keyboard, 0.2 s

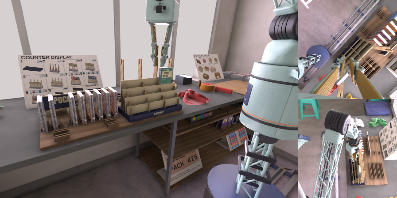R 51 77 734, 0 100 2, -93 -1 38, 20. Base. Camera 354, 1 34 94, 100 -4 0

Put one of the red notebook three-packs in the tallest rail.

> a37 f6 s25 q8
